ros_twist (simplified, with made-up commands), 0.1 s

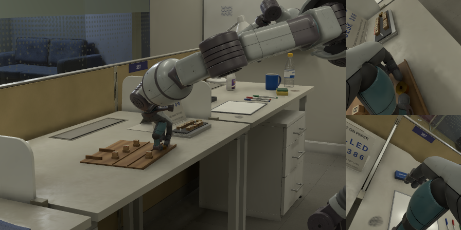R 647 -248 288, 0 0 -100, 100 0 0, 119, tips 21 -14 152, 30 130 154, 6 130 155. L 619 425 6, 1 1 -100, -27 96 0, 18, tips 24 -31 134, 26 -85 135, 9 -55 93. Base. Camera -602 2032 555, 58 -79 -20, -81 -59 0

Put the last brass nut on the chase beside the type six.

right_twist: {linear: {x: 0.000, y: 0.000, z: 0.000}, angular: {x: 0.00, y: 0.00, z: 0.00}}
right_gripper: {position: 0.119}
right_thumb: {thumb_x: 0.000, thumb_y: 0.000, thumb_z: 0.000}
right_index: {index_x: 0.000, index_y: 0.000, index_z: 0.000}
right_middle: {middle_x: 0.000, middle_y: 0.000, middle_z: 0.000}
left_twist: {linear: {x: 0.000, y: 0.000, z: 0.000}, angular: {x: 0.00, y: 0.00, z: 0.00}}
left_gripper: {position: 0.017}
left_thumb: {thumb_x: -0.001, thumb_y: -0.031, thumb_z: -0.010}
left_index: {index_x: 0.005, index_y: 0.024, index_z: -0.001}
left_middle: {middle_x: 0.000, middle_y: 0.000, middle_z: 0.000}
cmd_vel: {linear: {x: 0.000, y: 0.000}, angular: {z: 0.00}}
